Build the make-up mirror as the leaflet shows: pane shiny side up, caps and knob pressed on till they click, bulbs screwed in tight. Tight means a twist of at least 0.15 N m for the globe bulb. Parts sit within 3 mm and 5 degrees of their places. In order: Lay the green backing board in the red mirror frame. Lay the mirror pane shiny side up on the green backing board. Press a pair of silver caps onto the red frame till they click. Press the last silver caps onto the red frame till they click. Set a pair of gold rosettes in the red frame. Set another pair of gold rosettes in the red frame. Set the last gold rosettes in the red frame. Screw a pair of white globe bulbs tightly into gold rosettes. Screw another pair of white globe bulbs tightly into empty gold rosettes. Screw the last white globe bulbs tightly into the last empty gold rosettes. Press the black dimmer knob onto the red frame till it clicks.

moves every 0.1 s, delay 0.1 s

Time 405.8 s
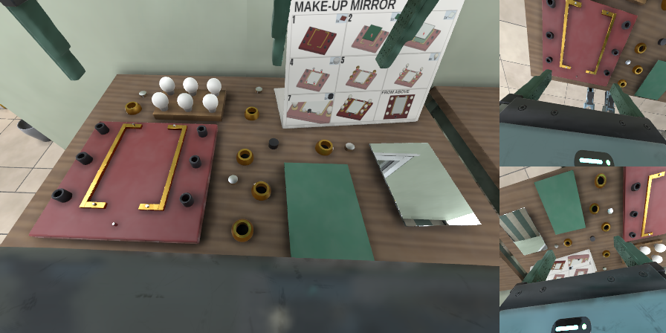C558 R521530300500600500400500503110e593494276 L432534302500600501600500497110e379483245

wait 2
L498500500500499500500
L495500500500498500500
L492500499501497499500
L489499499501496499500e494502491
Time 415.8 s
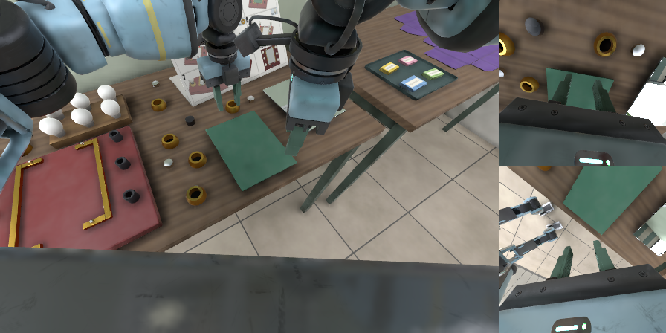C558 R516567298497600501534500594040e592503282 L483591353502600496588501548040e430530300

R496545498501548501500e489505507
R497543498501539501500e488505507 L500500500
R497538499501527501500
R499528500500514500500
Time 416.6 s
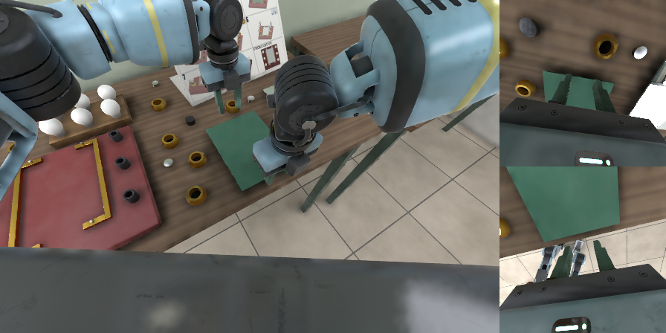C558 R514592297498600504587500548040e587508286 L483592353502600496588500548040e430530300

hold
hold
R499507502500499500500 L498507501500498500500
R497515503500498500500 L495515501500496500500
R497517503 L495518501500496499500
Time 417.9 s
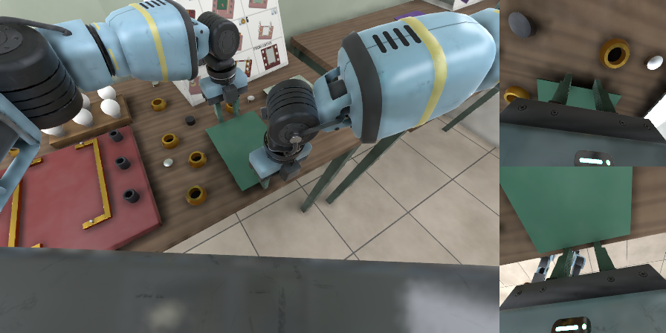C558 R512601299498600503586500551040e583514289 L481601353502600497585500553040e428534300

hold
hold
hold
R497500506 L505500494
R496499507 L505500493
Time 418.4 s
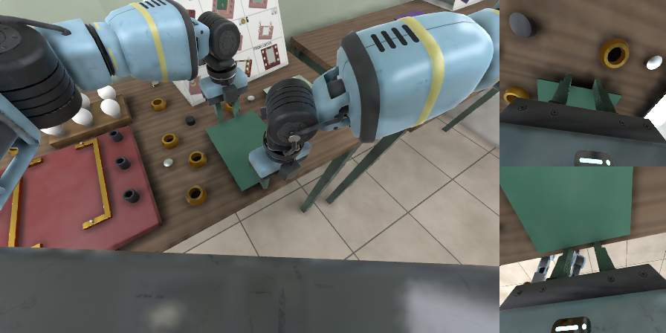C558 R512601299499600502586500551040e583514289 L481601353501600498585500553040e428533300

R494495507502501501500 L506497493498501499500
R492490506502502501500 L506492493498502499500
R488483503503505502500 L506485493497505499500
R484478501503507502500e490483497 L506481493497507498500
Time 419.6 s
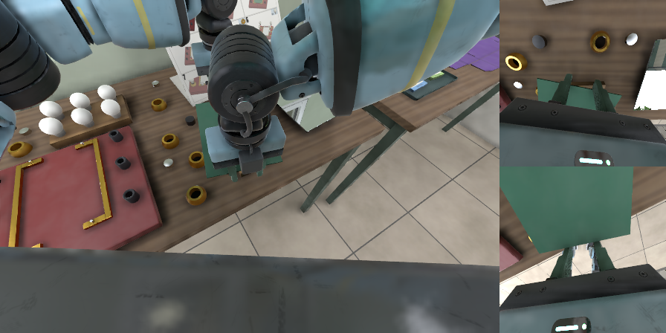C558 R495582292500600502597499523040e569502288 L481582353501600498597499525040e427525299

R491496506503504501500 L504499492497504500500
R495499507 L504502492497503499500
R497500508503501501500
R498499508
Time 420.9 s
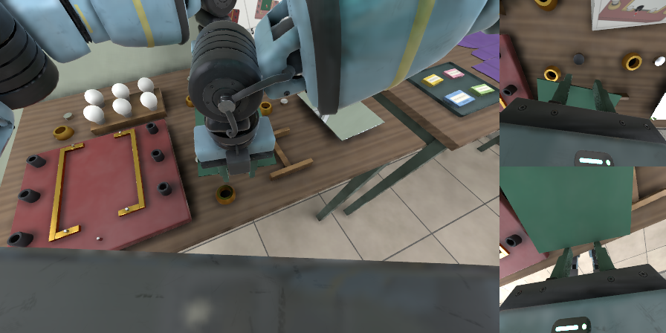C558 R493582291500600502598499519040e566502288 L481582352501600499598500522040e427525299

B505529573
B505530573
B505529571
B504526565
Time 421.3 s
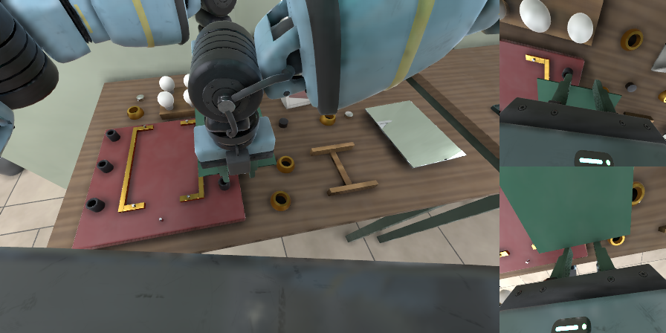C558 R493582291501600502598499519040e566502287 L481582352501600499598499521040e427525298

B503523557
B503519545
B503513533
B502507518
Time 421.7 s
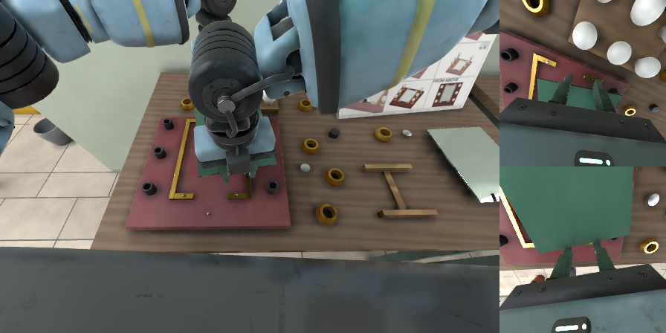C558 R493582291501600502598499519040e567502288 L481582352501600499598499521040e428525299

hold
hold
hold
hold
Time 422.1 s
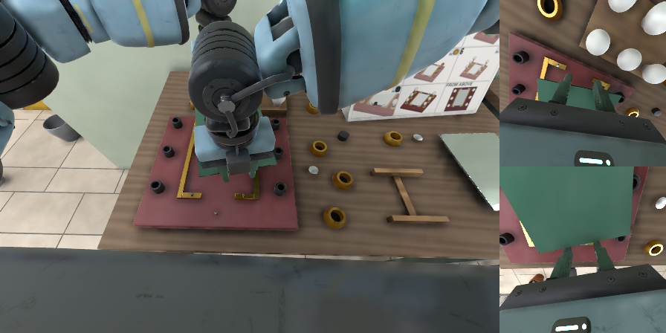C558 R493582291501600502598499519040e566502288 L481582352501600499598500521040e427525299

hold
hold
hold
R497496508503502501500 L504499492497501500500
R494494507503503501500 L504498492497503500500
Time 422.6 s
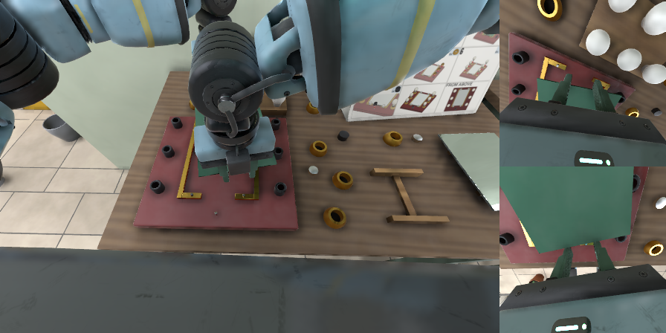C558 R493582291501600502598499519040e566502288 L481582352501600499598500521040e427524299

R490496505503505501500 L504499490496505499500
R486499503503507501500 L503502489496507499500
R482504502503508501500 L502507487497509500500
R480508501503510501500 L502511487497510500500
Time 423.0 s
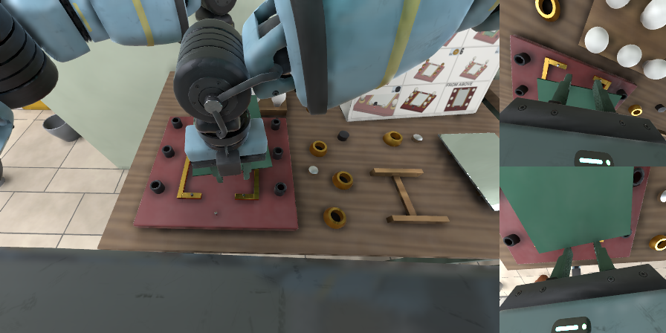C558 R488582290501600502599499511040e560502288 L481581351500600498599500514040e426525299

R480513502503510501500 L502516487497509500500
R483516503503508501500 L502519487497508500500
R487518504503506501500 L502521488497506500500
R491517506504504500500 L502520490496505500500
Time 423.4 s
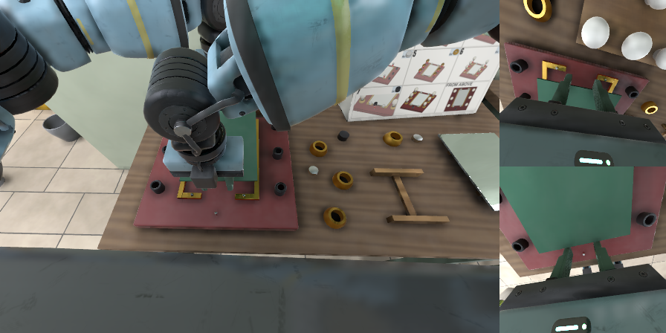C558 R481588287500600501600500499040e552505288 L481588349500600498600500501040e425528299

R496513507504503500500 L502516491
R499508508 L502511492497501500500
L502506493
R501500509
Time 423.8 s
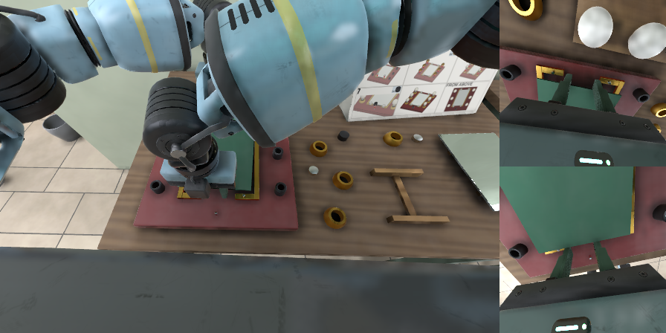C558 R479594286501600502600500495040e549507289 L481593348500600498600500498040e424531299

hold
hold
hold
R504503509503498500500 L501505494498498500500
R506508509503496500500 L500509495498496500500
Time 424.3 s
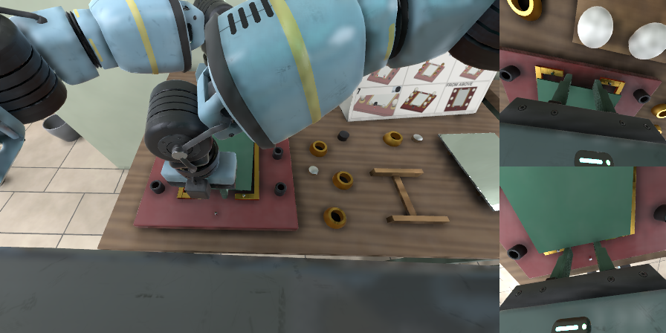C558 R479595286501600502600500496040e550507289 L481594349500600499600500499040e424531299

R505509508 L500511495
R502507508 L501510495
Le502499500
hold
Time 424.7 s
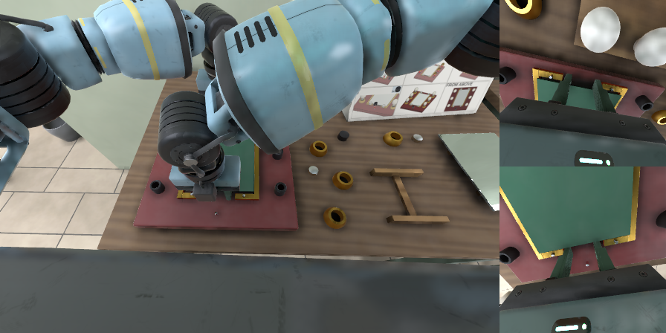C558 R480598287500600503600500499040e550509290 L480597349500600498600500501040e424532299

R501499507
hold
hold
R500499507503500500500
hold
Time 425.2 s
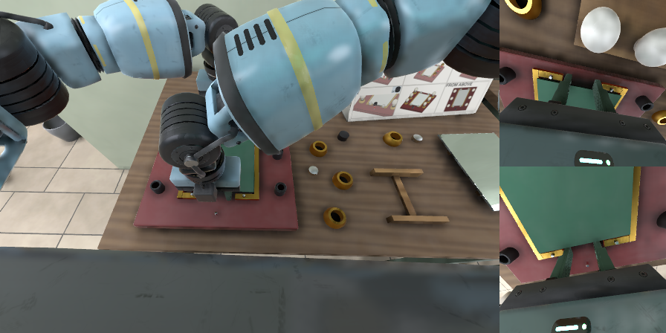C558 R480598287500600503600500499040e550509290 L480597349500600498600500501040e425532299

hold
R501499507 L502503493
R501500507 L502504493
R501501507 L502504493
R500502507 L502504493
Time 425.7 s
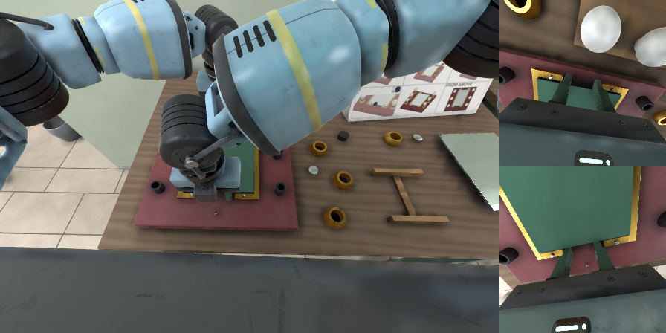C558 R481599287500600503600500499040e550509290 L480598349500600498600500501040e424532299

R500501506 L502504493
R500500506 L502504492
R501500506502500501500 L502504493497500500500
R501500507501500501500 L502505493496500500500
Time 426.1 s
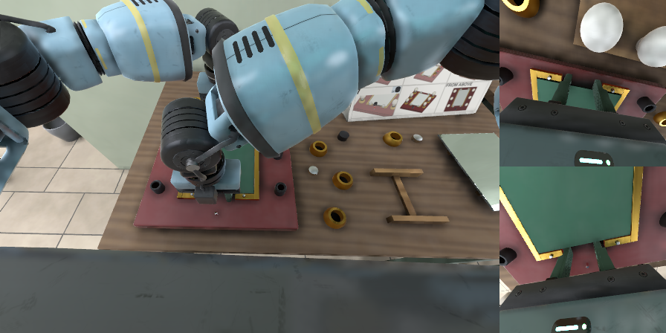C558 R481600286500600503600500499040e550510290 L480599348500600498600500501040e424533299

R501500508501500500500 L502505494
R500500508 L502504494496500500500
R500500506502500500500 L500503496
R499500505 L500503498
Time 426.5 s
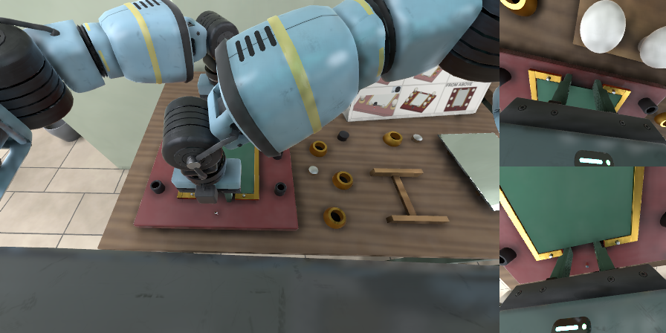C558 R481600286500600502600500499040e550510290 L480600348500600497600500501040e425534299

R498500503 L499503499
R498500502 L498503500
R499500501 L498503501
R499499500 L499502501
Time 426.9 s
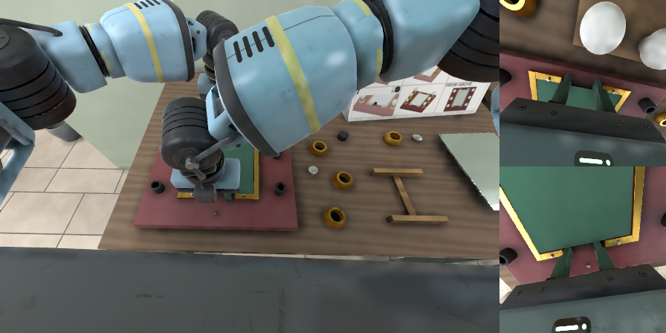C558 R480600287500600503600500499040e549510290 L480600349500600495600500501040e425534300

R500499499 L499502502
R500499498 L499501502
L499501502
hold
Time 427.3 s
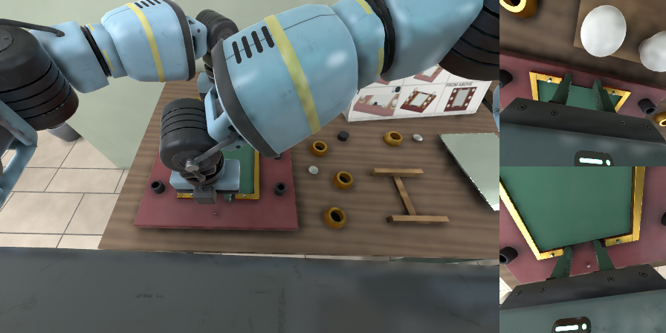C558 R480599286500600503600500499040e549509290 L480600349500600494600500501040e426534300

hold
hold
hold
R500493500 L500494501
R504485500e505488496 L500485501
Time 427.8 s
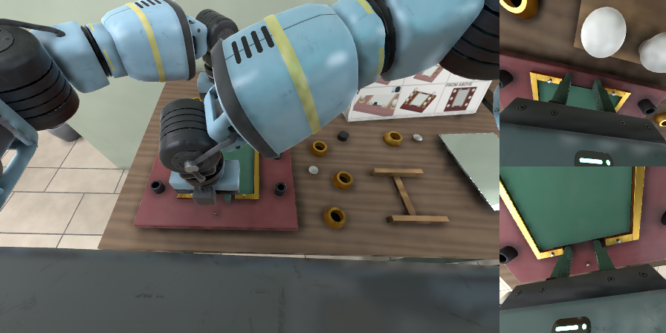C558 R480598286500600503600500499040e550509290 L480599349500600494600500501040e426534299

R523479499 L500476500
R543477498499500500500 L500472496
R555482497498500500500 L500479481502500500500
R557489497497500500500 L498489466504500500500e471485494
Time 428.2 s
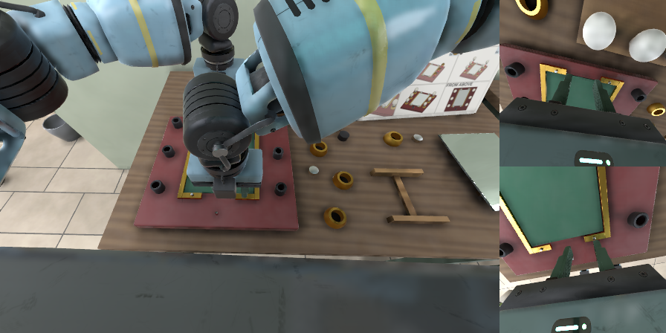C558 R495589285500600502600500499040e566501287 L480589346500600495600500501040e423529299

R546495497 L497497465505500500500e472488493
R530498498 L498500475e482495495
R516500499 L499502487501500500500e491497497
R506500500 L499501496e497499499
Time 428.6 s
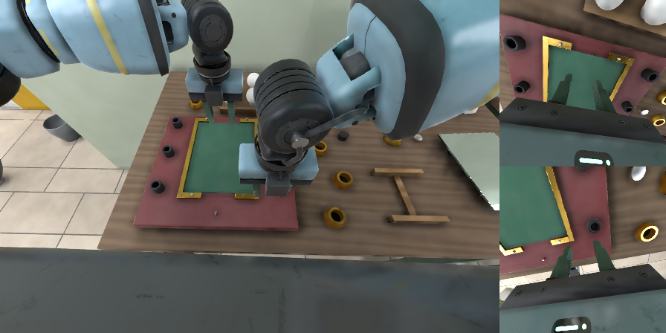C558 R510588285499600501600501499040e581500285 L479588335500600500600500501040e414525296

hold
hold
B500499499
B502497494
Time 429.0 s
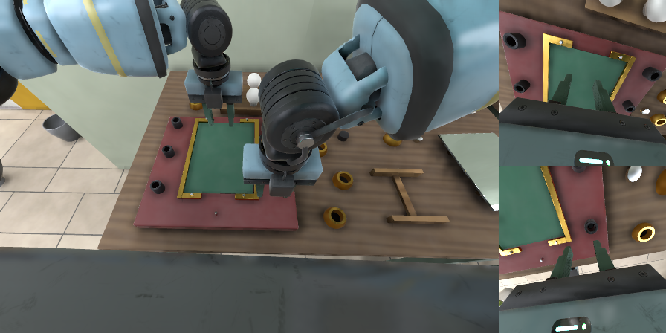C558 R510588285500600500600500499040e581500285 L479588335500600500600500501040e414525296

L501500500 B507492484
B512486472
B517480460
B521475450
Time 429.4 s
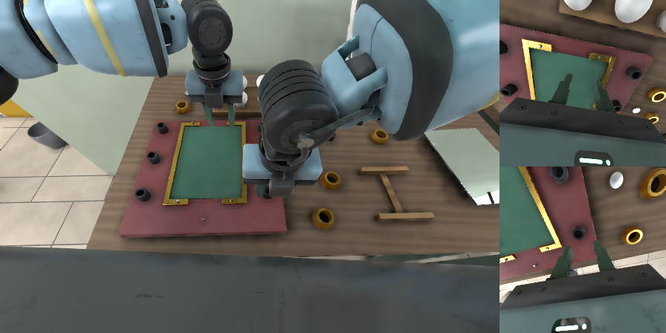C558 R510588285500600501600500499040e581500285 L480588335500600500600500501040e415525297

B525471442
B528467434
B530464428
B530462426
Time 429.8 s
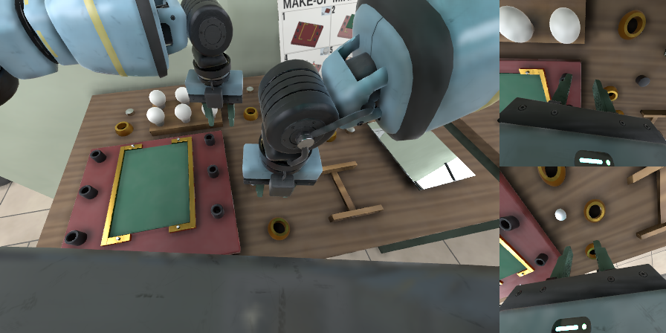C558 R510588285500600500600500499040e581500284 L480588335500600500600500501040e415525296

B530462426
B530463427
B529464429
B527467434
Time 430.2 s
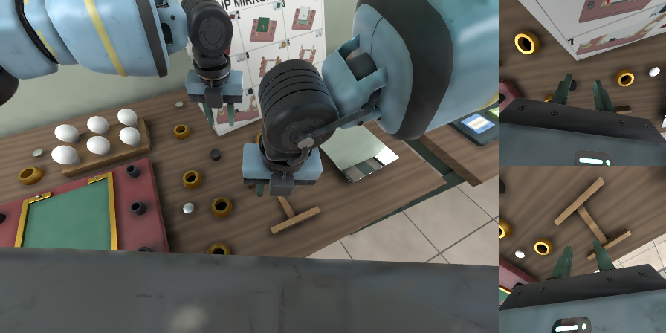C558 R510588285500600500600500499040e581500284 L480588335500600500600500501040e415525296

B524471442
B520476451
B516481461
B512486472
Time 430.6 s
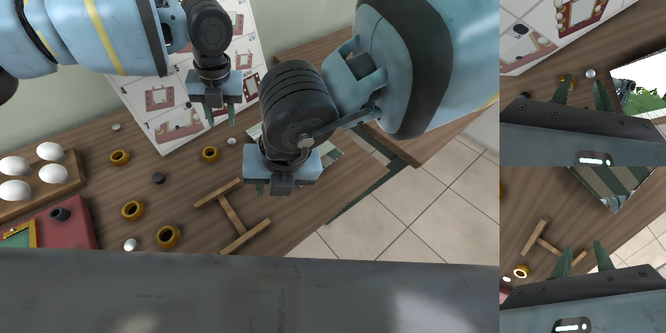C558 R510588285500600500600500499040e581500284 L479588335500600500600500501040e414525296

B507493485
hold
hold
hold
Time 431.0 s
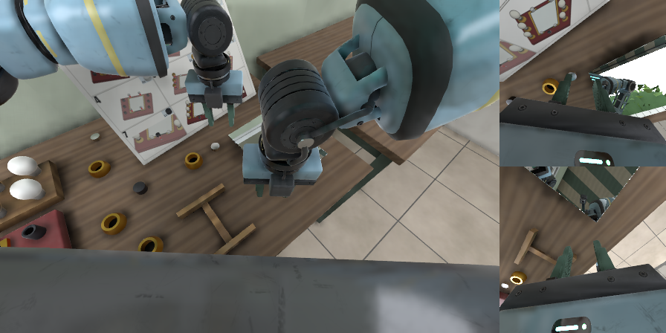C558 R510588285500600500600500499040e581500285 L479588335500600500600500501040e415525297

hold
hold
hold
hold
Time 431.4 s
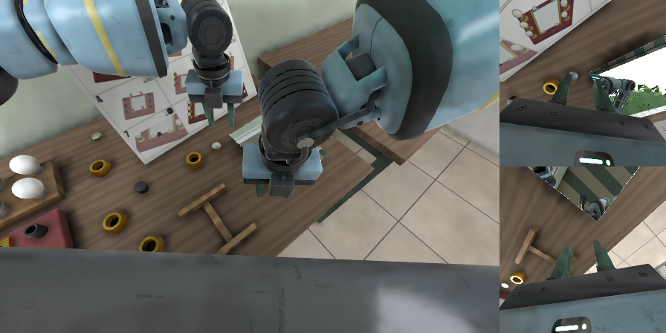C558 R510588285500600500600500499040e581500285 L479588335500600500600500501040e414525296

R513499507500491500500 L507500507500492500500
R527499516501480500500 L516500516499482500500
R542500524502470500500e551528493 L526501525498472499500
R550502529502464500500e563547490 L531502531498465499500
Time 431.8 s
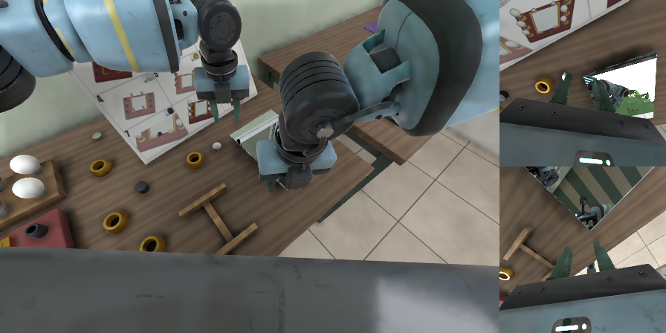C558 R520587291499600502597500525040e594506283 L485588341501600499597500525040e423527299

R549508528501465500500e556546486 L530506531498466499500
R542514524501470500500e541532484 L527511526499470499500
R527516516501480500500e523519489 L517514517500480499500
R511515507501491500500e509510496 L506514507500492499500
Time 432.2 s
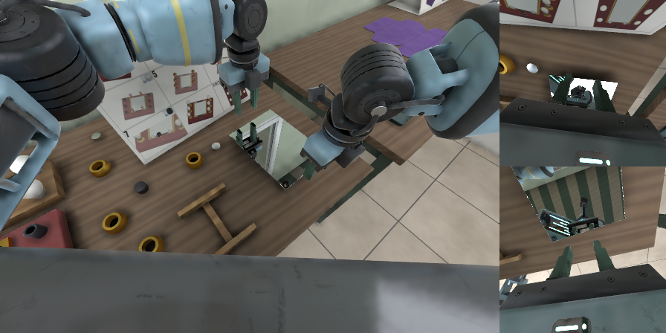C558 R537592301497600503578501563040e611521277 L496592352503600497578500563040e441531300

R501510501 L500510502
L499505501
R499501500
hold
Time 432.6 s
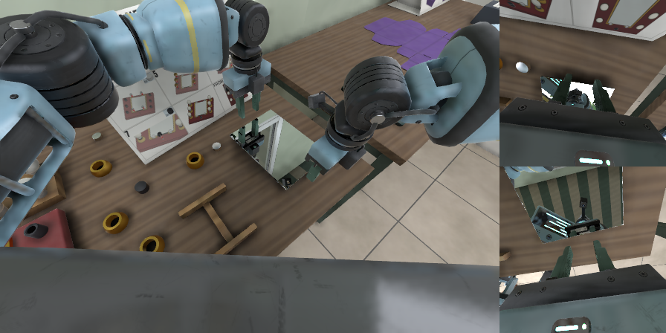C558 R538595301497600503576500565040e612522277 L496595353504600497577499564040e442533300

R500500500
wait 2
R499505501500499500500 L499505498500498500500
R497510502 L498510496500496500500
R497512503500499500500 L498512496
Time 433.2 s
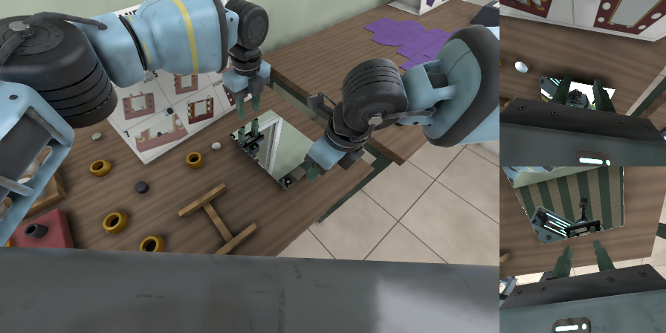C558 R537597302497600503576500565040e611523278 L496597352504600497575499566040e440534300

R498510502 L500511497500498500500
R499509501 L501509499
R499508501 L501508499
R499505502 L501504498
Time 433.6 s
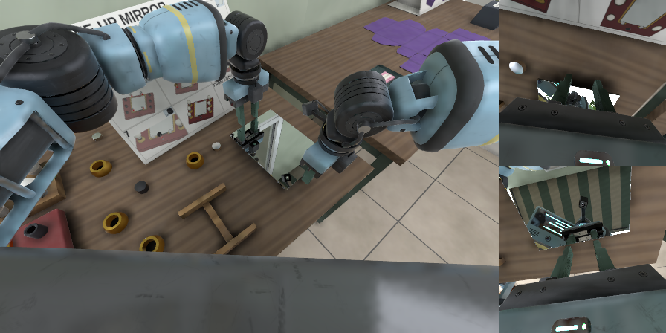C558 R536601302497600503575500566040e610526279 L496601351504600497574499568040e440536300

R498501502 L502502497
R497499503 L503500497
R497500504 L503500496
R497500504
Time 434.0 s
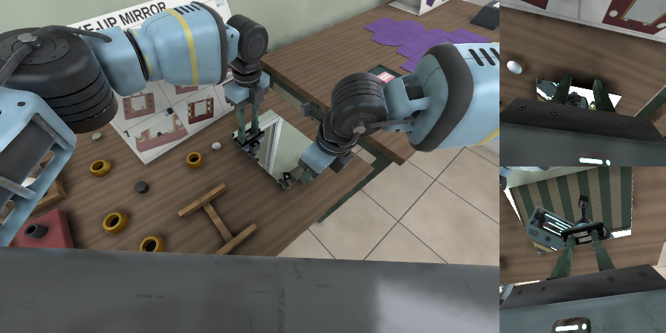C558 R536601303498600502575500566040e609526280 L496602351503600498574499568040e439536300

hold
hold
R495500506 L506500495
R493499507 L507499493
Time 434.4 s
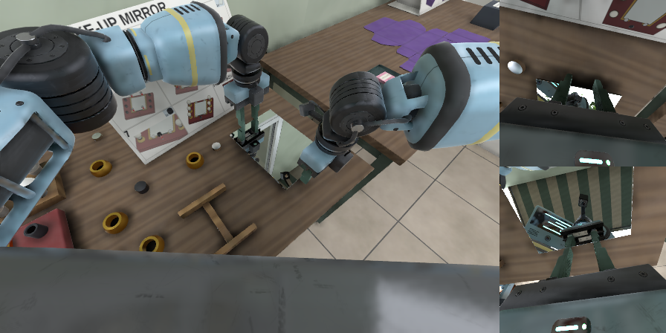C558 R536601303498600502575500566040e609526280 L496602351502600498574499568040e439536300

R492495506 L507495491498501499500
R490489503502502502500 L507490490498503499500
R485481496503505502500 L506483486498506498500e495487500
R479476488503508502500e490482503 L505479482497508498500
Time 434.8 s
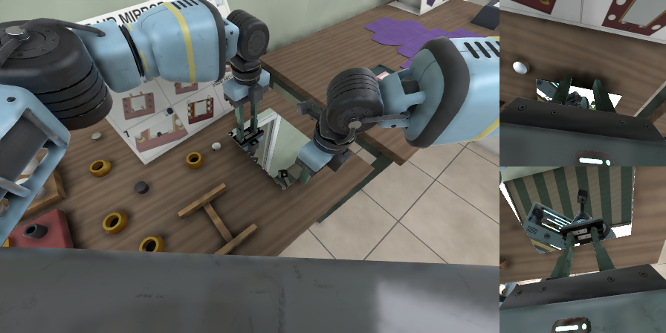C558 R533598301499600500577501563040e607524281 L495598349501600499576500565040e438532300

R474475484503510502500 L503479479497511498500
R471478482503511502500 L502481478497512498500
R470481482504512502500 L501484477497512498500
R471483483504512502500 L501486477496512498500
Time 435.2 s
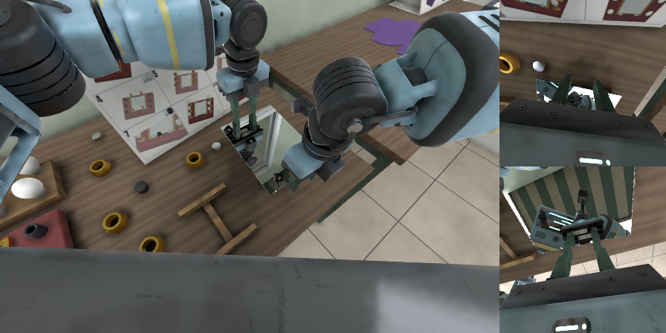C558 R524590290499600501586500551040e600517284 L493589344501600500585499553040e431527299

R472486484503511502500 L501489477496512499500
R474490486503511502500 L502493477496511499500
R477494490503509502500 L502498479496510499500
R481498494503508502500 L502501482496508499500
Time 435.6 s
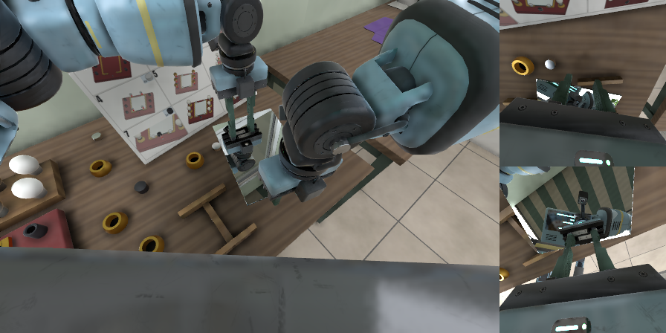C558 R514587281499600501593500538040e590514287 L491586339501600499592499540040e427525299

R487502500 L504504485
R492504504504503501500 L504506488497503499500
L505505489
hold
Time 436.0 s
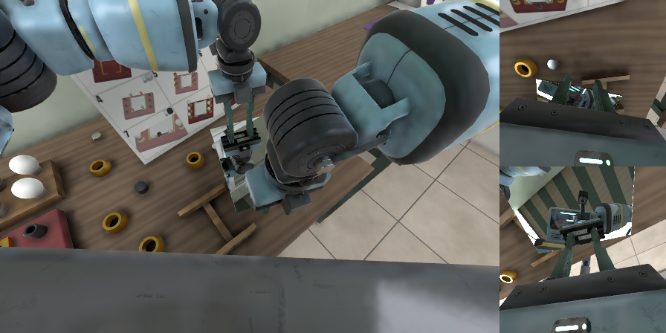C558 R511588278499600501594500533040e586514288 L491588337501600499593499536040e425526299

hold
L505501491 B500500501
B497503506
B492508517
B487514530
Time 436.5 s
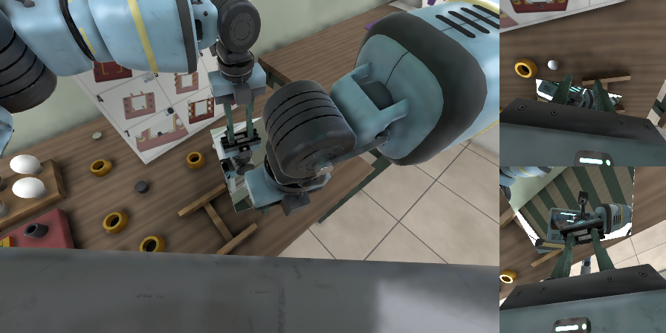C558 R511588278499600501594501534040e584514288 L491588337501600499593499536040e423526297

B481519542
B476523553
B472527562
B469529569
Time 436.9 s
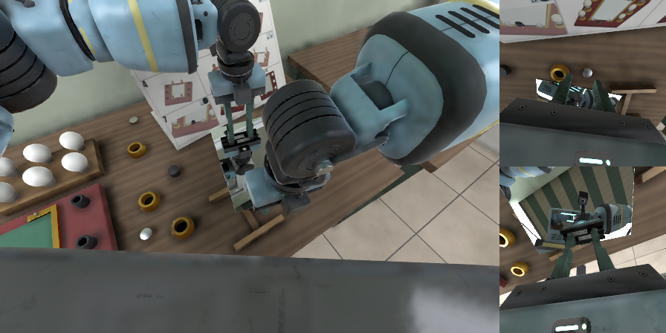C558 R511588278499600501594500534040e582514289 L491588337501600499593499536040e421526295

B467531573
B466532576
B465533577
B466532575
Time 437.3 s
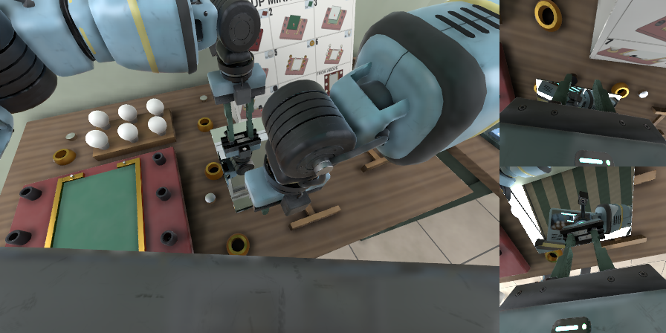C558 R511588278499600501594500534040e582514289 L491588337501600499593499536040e421526295

B467531572
B470528567
B473525559
B478521549
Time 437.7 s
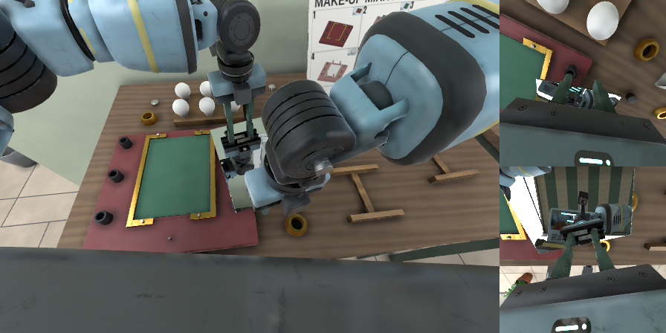C558 R512588278500600501594500534040e584514289 L491588337502600499593499536040e422526296

B483517538
B489512527
B494506514
hold
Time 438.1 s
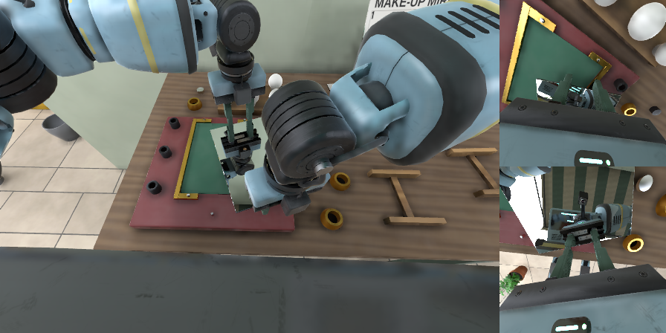C558 R512588278500600501594500533040e587514289 L491588337502600499593499536040e425526299

hold
hold
hold
hold
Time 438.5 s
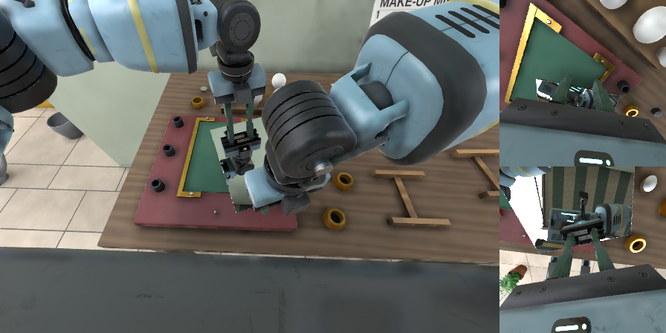C558 R511588278499600501594500534040e586514288 L491588337501600499593499536040e425526299

hold
R498498509
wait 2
R496493509503502501500 L504496492496502499500
R493489510503503501500 L503493493496503499500
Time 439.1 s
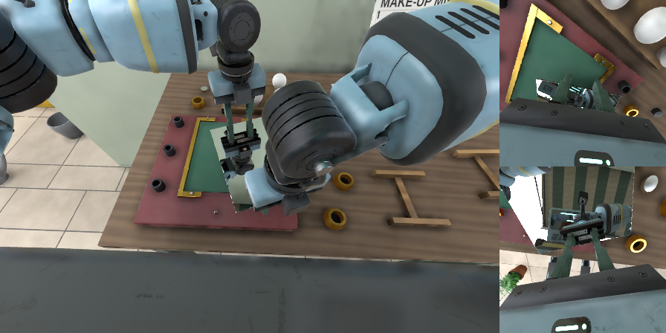C558 R511588278499600501594500533040e586514288 L491588337501600499593499536040e425526299

R486488512504505501500 L501491496497505499500
R480489513504507501500 L499492499497507499500
R474491515504509501500 L497494501496510500500
R471494516503511501500 L496497502496511500500
